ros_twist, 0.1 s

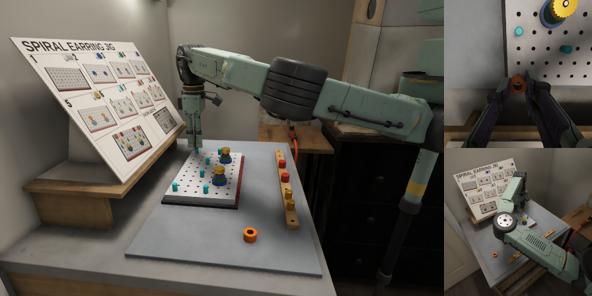R 789 -115 77, 0 0 -100, -1 100 0, 22. Base. Camera 601 588 345, 14 -91 -38, -99 -14 -1

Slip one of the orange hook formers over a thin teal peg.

twist: {linear: {x: 0.005, y: 0.009, z: -0.021}, angular: {x: 0.00, y: 0.00, z: 0.00}}
gripper: {position: 0.000}
cmd_vel: {linear: {x: 0.000, y: 0.000}, angular: {z: 0.00}}
